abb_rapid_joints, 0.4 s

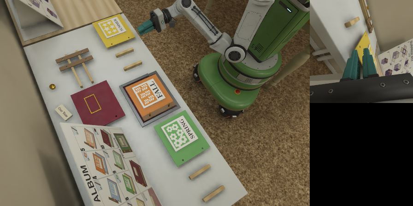R joints -83 17 137 130 50 -72 45, 723 -228 43, 97 -1 -24, 24 -17 96, 12. Torso joints 395. Base. Camera 1069 420 773, -26 -34 -90, -87 50 6
MoveAbsJ [-83.3,17.2,137.5,130.5,49.9,-71.9,44.8], vmax, fine, tool0;
g_MoveTo 11.9;
Set_torso [394.7];
Set_base [0.0,0.0,0.0];

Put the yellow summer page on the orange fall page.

MoveAbsJ [-71.2,11.6,131.5,123.8,58.0,-73.4,31.9], vmax, fine, tool0;
Set_base [0.0,-0.1,0.0];
